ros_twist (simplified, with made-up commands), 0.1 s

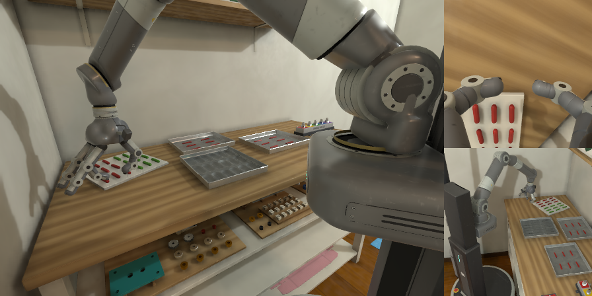R 691 63 65, 0 5 -100, 26 97 5, 37, tips 0 -31 158, 30 125 157, 0 29 160, -30 125 157. Base. Camera 177 454 332, 37 -87 -32, -92 -38 -3

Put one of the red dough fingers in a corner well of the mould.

twist: {linear: {x: 0.214, y: -0.176, z: -0.044}, angular: {x: 0.00, y: 0.00, z: -1.17}}
gripper: {position: 0.037}
thumb: {thumb_x: 0.000, thumb_y: 0.000, thumb_z: 0.000}
index: {index_x: 0.000, index_y: 0.000, index_z: 0.000}
middle: {middle_x: 0.000, middle_y: 0.000, middle_z: 0.000}
ring: {ring_x: 0.000, ring_y: 0.000, ring_z: 0.000}
cmd_vel: {linear: {x: 0.000, y: 0.000}, angular: {z: 0.00}}
